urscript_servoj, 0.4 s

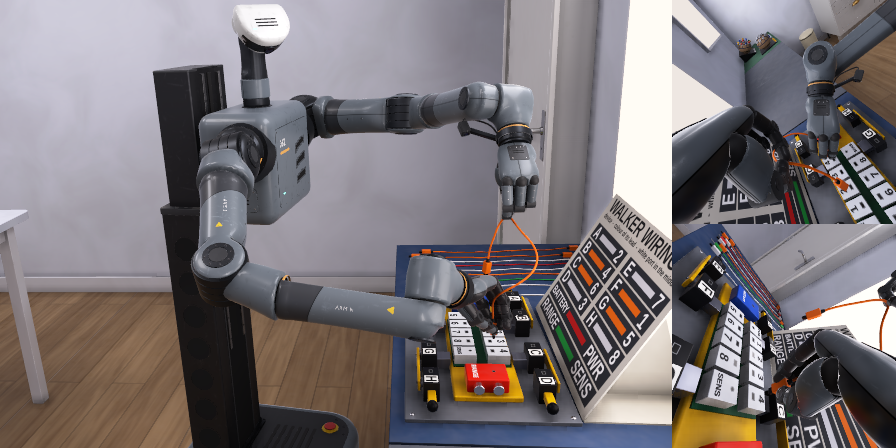R joints 14 60 -17 79 -62 56 79, 591 -301 95, 44 19 -88, 21 93 31, 0, tips 13 41 121, 25 59 126, 6 54 125, -13 48 121. L joints 95 9 -60 53 95 -65 -18, 616 -218 274, 0 -1 -100, -20 98 -1, 0, tips 17 -40 108, 24 -50 109, 6 -45 64, -14 -42 56. Torso joints 559. Base. Camera 609 -1358 623, -26 92 -30, 97 26 -5
servoj([0.2467, 1.0454, -0.2892, 1.3809, -1.0743, 0.9697, 1.3873]) # right
rq_move(255) # right
set_thumb([0.013, 0.041, 0.121]) # right
set_index([0.025, 0.059, 0.126]) # right
set_middle([0.006, 0.054, 0.125]) # right
set_ring([-0.013, 0.048, 0.121]) # right
servoj([1.6496, 0.1646, -1.0439, 0.9329, 1.6557, -1.1395, -0.3120]) # left
rq_move(255) # left
set_thumb([0.017, -0.040, 0.108]) # left
set_index([0.024, -0.050, 0.109]) # left
set_middle([0.006, -0.045, 0.064]) # left
set_ring([-0.014, -0.042, 0.056]) # left
set_torso([0.559])
set_base([0.000, 0.000, 0.0000])

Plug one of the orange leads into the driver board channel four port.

servoj([0.2387, 1.0235, -0.3021, 1.3618, -1.0788, 0.9580, 1.3550]) # right
set_thumb([0.022, 0.072, 0.104]) # right
set_index([0.023, 0.031, 0.113]) # right
set_middle([0.006, 0.040, 0.118]) # right
servoj([1.6193, 0.1665, -1.0553, 0.9548, 1.6373, -1.1169, -0.3086]) # left
set_thumb([0.019, -0.050, 0.101]) # left
set_index([0.023, -0.040, 0.102]) # left
set_ring([-0.013, -0.042, 0.057]) # left
set_base([0.000, 0.000, -0.0005])
